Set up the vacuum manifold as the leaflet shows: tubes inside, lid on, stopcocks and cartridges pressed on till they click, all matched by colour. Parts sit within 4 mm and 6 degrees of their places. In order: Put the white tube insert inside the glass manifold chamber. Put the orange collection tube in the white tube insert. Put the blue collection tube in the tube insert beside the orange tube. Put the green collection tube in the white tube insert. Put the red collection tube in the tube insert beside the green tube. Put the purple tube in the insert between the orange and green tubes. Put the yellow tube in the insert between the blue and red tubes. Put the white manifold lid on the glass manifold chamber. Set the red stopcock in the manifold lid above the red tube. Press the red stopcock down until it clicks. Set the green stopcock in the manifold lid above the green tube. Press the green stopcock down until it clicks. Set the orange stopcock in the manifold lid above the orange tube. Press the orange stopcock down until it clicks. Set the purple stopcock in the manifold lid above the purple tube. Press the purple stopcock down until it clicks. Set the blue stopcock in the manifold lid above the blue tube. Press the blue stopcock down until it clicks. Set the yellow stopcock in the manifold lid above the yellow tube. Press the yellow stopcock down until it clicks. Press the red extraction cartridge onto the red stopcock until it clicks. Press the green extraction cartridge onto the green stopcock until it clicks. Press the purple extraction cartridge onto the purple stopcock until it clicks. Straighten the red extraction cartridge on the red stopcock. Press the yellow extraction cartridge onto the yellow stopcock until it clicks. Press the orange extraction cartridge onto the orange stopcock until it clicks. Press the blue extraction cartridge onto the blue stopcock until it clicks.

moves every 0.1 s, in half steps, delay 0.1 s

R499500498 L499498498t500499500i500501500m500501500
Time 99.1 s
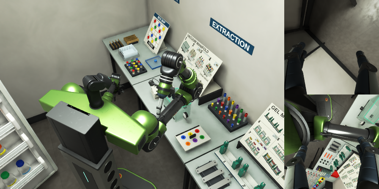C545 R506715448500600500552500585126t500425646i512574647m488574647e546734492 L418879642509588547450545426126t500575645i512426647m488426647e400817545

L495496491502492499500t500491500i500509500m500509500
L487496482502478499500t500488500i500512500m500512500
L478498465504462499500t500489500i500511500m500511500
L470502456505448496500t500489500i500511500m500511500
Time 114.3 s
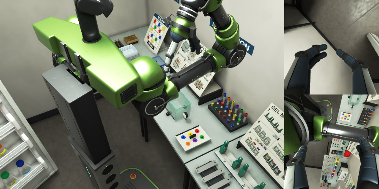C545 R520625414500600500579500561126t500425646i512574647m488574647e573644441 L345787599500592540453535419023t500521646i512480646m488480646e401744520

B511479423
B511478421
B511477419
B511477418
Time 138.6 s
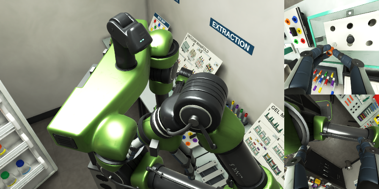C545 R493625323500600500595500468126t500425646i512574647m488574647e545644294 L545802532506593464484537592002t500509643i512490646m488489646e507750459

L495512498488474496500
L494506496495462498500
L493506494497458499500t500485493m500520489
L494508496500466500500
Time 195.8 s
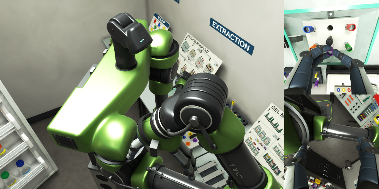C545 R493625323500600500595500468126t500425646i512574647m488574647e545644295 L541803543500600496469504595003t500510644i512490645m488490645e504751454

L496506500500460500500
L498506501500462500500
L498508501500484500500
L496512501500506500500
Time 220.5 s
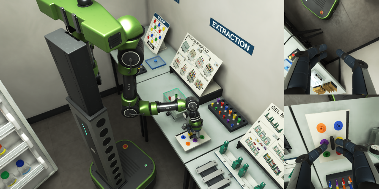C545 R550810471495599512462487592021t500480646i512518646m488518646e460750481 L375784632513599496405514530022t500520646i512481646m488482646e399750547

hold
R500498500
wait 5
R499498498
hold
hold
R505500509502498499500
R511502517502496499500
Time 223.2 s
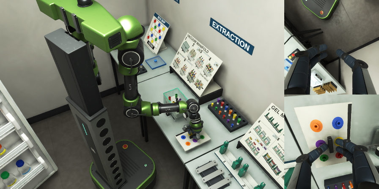C545 R552818474494599513462486591019t500482645i512518646m488518646e463751481 L375784632513599496405514530022t500520646i512481646m488482646e399750547

R499502498t500504500i500496500m500496500
Rt500504500i500496500m500496500
Rt500499500i500496500m500496500
Ri500496500m500496500
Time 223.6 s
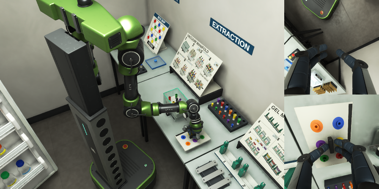C545 R552818474494599513462485591012t500485645i512514646m488514646e463751481 L375784632513599496405514530022t500520646i512481646m488482646e399750547

Rt500504499i500498499m500498499
Rt500519491i500488494m500488494
Rt500534480i500476487m500476487
R500494500t500539471i500469481m500468481
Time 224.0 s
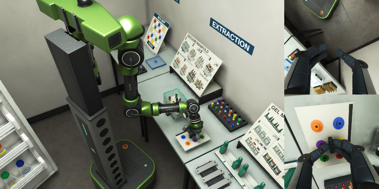C545 R552818474494599513462485591006t500488644i512511645m488512645e463751481 L375784632513599496405514530022t500520646i512481646m488482646e399750547

R500472500i500469481
R498446501499496498500t500536474i500468481m500468481
R498426501499484498500
R496416501500470500500
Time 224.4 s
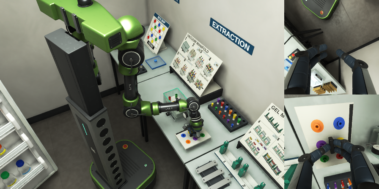C545 R552811474494599513459486590005t500490643i512511645m488512645e462751481 L375784632513599496405514530022t500520646i512481646m488482646e399750547

R497410508500460500500
R497410514500458500500
R494412524500456500500
R491418531500456500500
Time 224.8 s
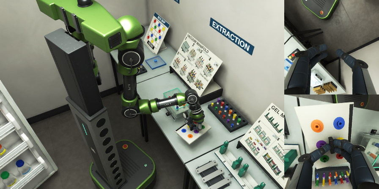C545 R551795477491599511437486577005t500490643i512511645m488512645e460750481 L375784632513599496405514530022t500520646i512481646m488482646e399750547

R488424543502456499500
R484434555503456501500
R482446567503456501500
R479456574500456500500
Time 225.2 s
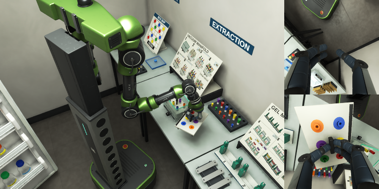C545 R549783486488599508419486556005t500490643i512511645m488512645e460750480 L375784632513599496405514530022t500520646i512481646m488482646e399750547

R478468579500458500500
R478474583500458500500
R476480584503458501500
R477484586503456501500
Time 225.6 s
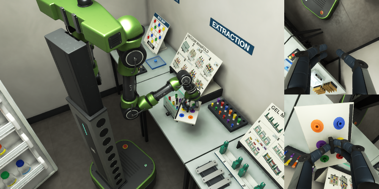C545 R545778501487599504407486533005t500490643i512511645m488512645e460750478 L375784632513599496405514530022t500520646i512481646m488482646e399750547

R477488586502456499500
R477488586502456499500
R477488586502456499500
R477490586503456501500
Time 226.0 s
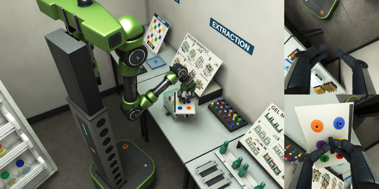C545 R541776517486599501401486506005t500490643i512511645m488512645e463751476 L375784632513599496405514530022t500520646i512481646m488482646e399750547

R477492586501458502500
R476494584500458500500
R477502581502458499500t500535475i500468480m500467480
R480512576502460499500
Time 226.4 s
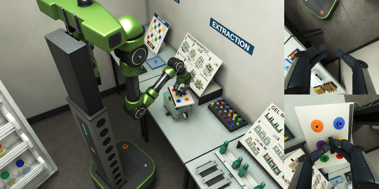C545 R537776532486599496403486479005t500490643i512511645m488512645e467751478 L375784632513599496405514530022t500520646i512481646m488482646e399750547

R484522555503466501500
R489528532503474501500
R493520511
R496510501502494499500
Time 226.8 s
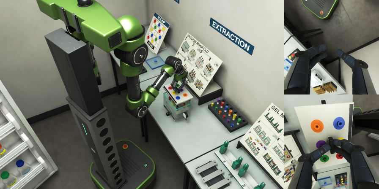C545 R535780540487599495408486462005t500489643i512511645m488512645e468751479 L375784632513599496405514530022t500520646i512481646m488482646e399750547

hold
hold
hold
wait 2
R497498499495500493500
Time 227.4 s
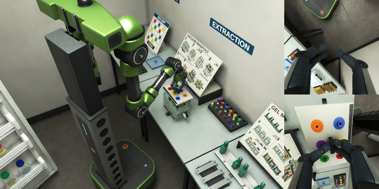C545 R535781540487599495409486462005t500489643i512511645m488512645e468751479 L375784632513599496405514530022t500520646i512481646m488482646e399750547

R497500499493498488500
R496502500492498486500
R496506500494498489500
R495510498
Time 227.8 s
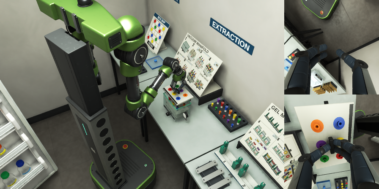C545 R535782540494599491408491461005t500489643i512511645m488512645e467751477 L375784632513599496405514530022t500520646i512481646m488482646e399750547

R495512498
R494508500
R490504502t500534476i500467480
R492502501501500504500
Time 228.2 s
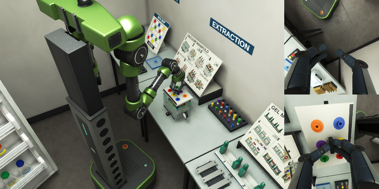C545 R534784541495599490408491461005t500489643i512511645m488512645e467751477 L375784632513599496405514530022t500520646i512481646m488482646e399750547

R497502499503500507500
R506506498505500513500
R509510496506500517500
R511516494505500513500
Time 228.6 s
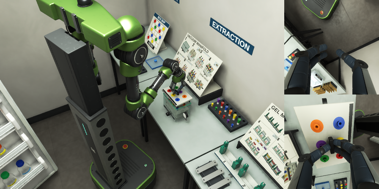C545 R534785541488599492409486461005t500489643i512511645m488512645e468751478 L375784632513599496405514530022t500520646i512481646m488482646e399750547

R509516495503500507500
R506512498
R504506500
hold
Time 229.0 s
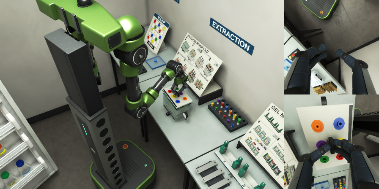C545 R535787539484599493410483461005t500490643i512511645m488512645e468751479 L375784632513599496405514530022t500520646i512481646m488482646e399750547

hold
R503510503497500499500
R501520504495500498500
R502526506494500496500
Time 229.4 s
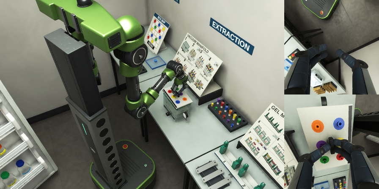C545 R535789539484598492410483461005t500490643i512512645m488512645e468751479 L375784631513599496405514530022t500520646i512481646m488482646e399750547

R501528508494500496500
R501522508
R501508504497500497500t500533478i500466478m500466479
hold
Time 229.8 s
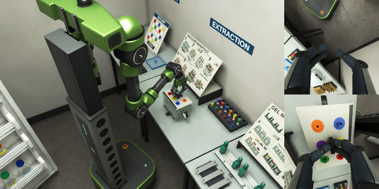C545 R535792540486598489409483461005t500490642i512512645m488512645e468751479 L375784632513599496405514530022t500520646i512481646m488482646e399750547

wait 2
R503504503t500526485i500473485m500473485
Rt500509496i500490496m500490496
Rt500499500i500501500m500501500
Rt500498500i500501500m500502500
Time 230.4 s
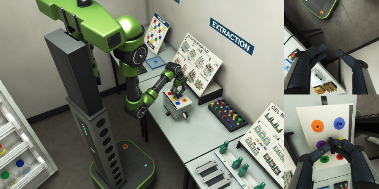C545 R535792540486598489409483461006t500490643i512513646m488513646e468751479 L375784632513599496405514530022t500520646i512481646m488482646e399750547

R503504501t500496500i500502500m500502500
Rt500497500
Rt500496501
Ri500499499m500499499
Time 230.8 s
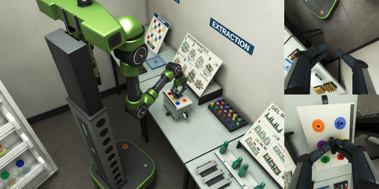C545 R535793540486598489409483461010t500489641i512516646m488516646e468751479 L375784632513599496405514530022t500520646i512481646m488482646e399750547

R502496499t500495502
R502474499t500494502
R504450499499502498500
R511446494500520496500t500498501
R518460487501540491500i500501500m500501500
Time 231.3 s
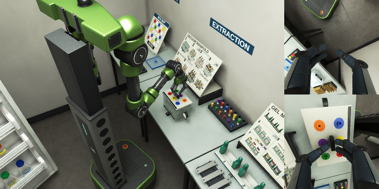C545 R537786540487599490408484464015t500484643i512516645m488516645e469751480 L375784632513599496405514530022t500520646i512481646m488482646e399750547

R526476479502558489500t500499501i500502501m500502501
R534486476504564488500t500497501i500503501
R539492474507566491500t500497502m500502501
R539496474512566491500t500497501
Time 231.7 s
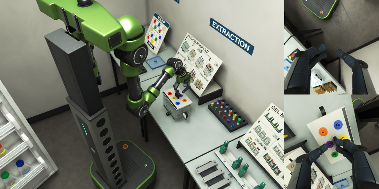C545 R542783536491600497400491501019t500482645i512518646m488518646e471751481 L375784632513599496405514530022t500520646i512481646m488482646e399750547

R539498472512566493500t500498501
R539500472516566496500
R539500472519566499500
R539500472522566500500
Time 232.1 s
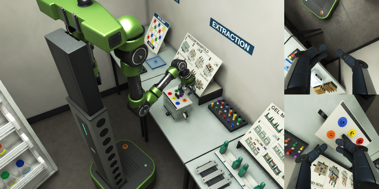C545 R550783532495599510409491541021t500480645i512518646m488518646e472751482 L375784632513599496405514530022t500520646i512481646m488482646e399750547

R539500472522564502500
R539500472525562503500
R539500472526562507500
R539502472529562508500
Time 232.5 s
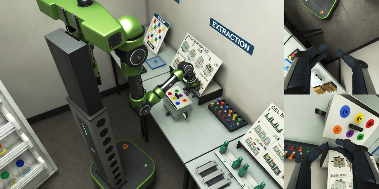C545 R557783528499596527432480571021t500480645i512519646m488518646e475751484 L375784632513599496405514530022t500520646i512481646m488482646e399750547

R539502472530560510500
R539502472530558512500
R539502472533558513500
R538504471534558515500
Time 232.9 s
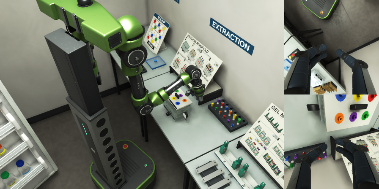C545 R565784524506590544464461585021t500480645i512519646m488518646e478751484 L375784632513599496405514530022t500520646i512481646m488482646e399750547

R539504472534558515500
R537504473532558518500
R535504474532558518500
R535504474532556518500
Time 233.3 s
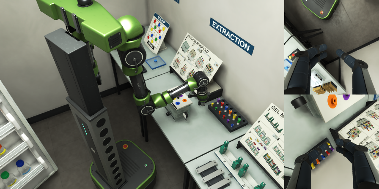C545 R572785519516580558501441581021t500480645i512519646m488518646e482750484 L375784632513599496405514530022t500520646i512481646m488482646e399750547

R537504473532556518500
R537504473530558518500
R535504474529558519500
R536504476529560519500
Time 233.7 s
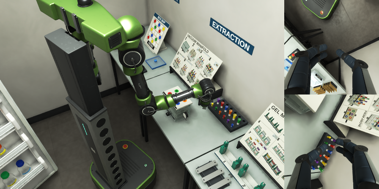C545 R579785515530570565534429562021t500480645i512519646m488518646e485750482 L375784632513599496405514530022t500520646i512481646m488482646e399750547

R536504478527560520500
R536506478524560519500
R535506478522562519500
R534506476520562518500
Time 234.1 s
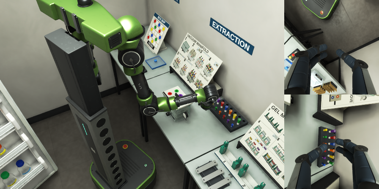C545 R587786511546565561561427531021t500480645i512519646m488518646e487750482 L375784632513599496405514530022t500520646i512481646m488482646e399750547

R535504478517564517500
R535506478515564516500
R535506480513566517500
R535508480510566515500
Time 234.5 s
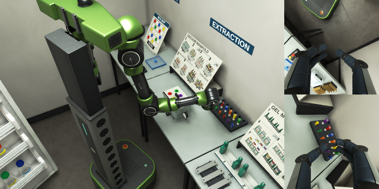C545 R594788507560565546575433497021t500480645i512519646m488518646e488750481 L375784632513599496405514530022t500520646i512481646m488482646e399750547

R535510480506566515500
R532512482502562512500
R525512486499554509500
R516512492498542507500
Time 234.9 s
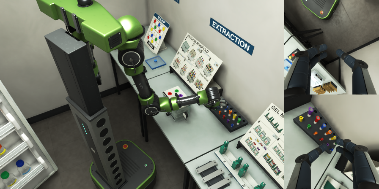C545 R600790504568570522572440466021t500480645i512519646m488518646e489749482 L375784632513599496405514530022t500520646i512481646m488482646e399750547

R507508495500524504500
hold
R499500498500502500500
R497498499
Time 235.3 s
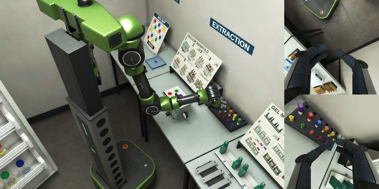C545 R601791503569571514570441459021t500480645i512519646m488518646e490749482 L375784632513599496405514530022t500520646i512481646m488482646e399750547

hold
R497500499
R497508499e500510500 L497510499e500510500
R497526499e500528500 L497526499e500528500
R497544499e500544500 L499546498e500544500
R499554498e500550500 L499556498e500550500
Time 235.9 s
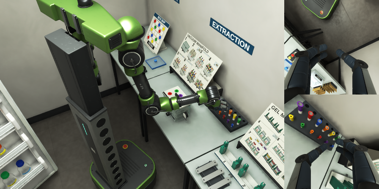C545 R601794503569571514570441459021t500480645i512519646m488518646e489753482 L375787632513599496405514530022t500520646i512481646m488482646e399754547

R500554500e500550500 L498556501e499550498
R499546498e500548500 L497548499e500548500
R497532499e500542500 L497534499e499542503
R497514499
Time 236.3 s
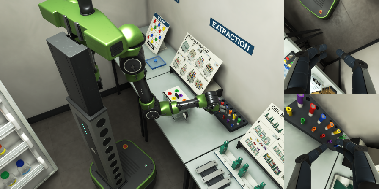C545 R601804503569571514570441459021t500480645i512519646m488518646e489762482 L375797632513599496405514530022t500520646i512481646m488482646e399762547

hold
hold
hold
hold
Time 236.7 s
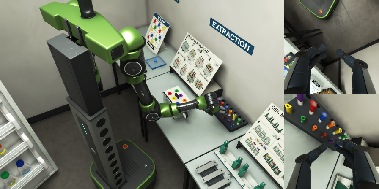C545 R601805503569571514570441459021t500480645i512519646m488518646e489763482 L375798632513599496405514530022t500520646i512481646m488482646e399763547

R504496505498500507500
R511496511497500516500
R522498517495500527500
R527506520496500534500
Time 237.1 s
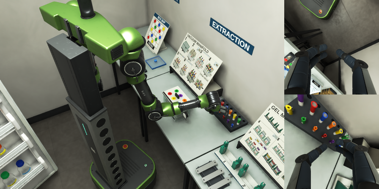C545 R603805504562577513574447460021t500480645i512519646m488518646e496761483 L375798632513599496405514530022t500520646i512481646m488482646e399763547

R531510525493500537500
R529514525493500537500
R526514524491500538500
R523514521492500535500
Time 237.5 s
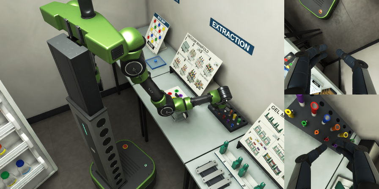C545 R608808509543590509585464462021t500480645i512519646m488518646e514755486 L375798632513599496405514530022t500520646i512481646m488482646e399763547

R519514516492500531500
R511512511495500521500
R504506505496500512500
hold
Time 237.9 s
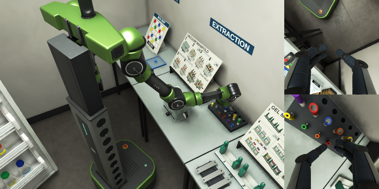C545 R611811511529596506589475463021t500480645i512519646m488518646e525747489 L375798632513599496405514530022t500520646i512481646m488482646e399763547

hold
hold
hold
hold
hold
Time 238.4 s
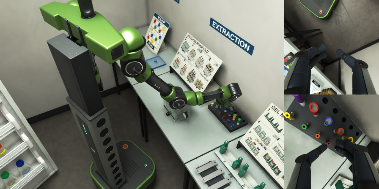C545 R611811511528596505590476463021t500480645i512519646m488518646e526747489 L375798632513599496405514530022t500520646i512481646m488482646e399763547

R497518503
R497538508
R497550508502498499500
R497546503
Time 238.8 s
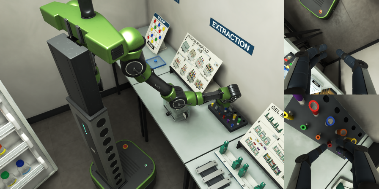C545 R611816512528596506590476463021t500480645i512519646m488518646e526746490 L375798632513599496405514530022t500520646i512481646m488482646e399763547

R498530501
R497512499500500500500
hold
hold
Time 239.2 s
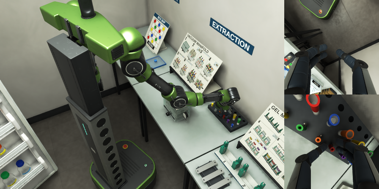C545 R611820512528596506590476463021t500480645i512519646m488518646e527746490 L375798632513599496405514530022t500520646i512481646m488482646e399763547

hold
hold
hold
R498496501
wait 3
Rt500503501m500498501
hold
hold
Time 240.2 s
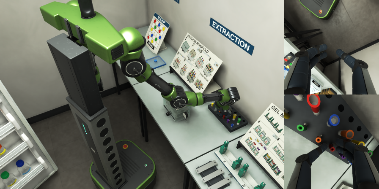C545 R611820513528596506590476463019t500482646i512519646m488517647e527746490 L375798632513599496405514530022t500520646i512481646m488482646e399763547

Rt500505499m500498500
Rt500505499m500498500
Rm500498500
Rm500498501
Rm500498500
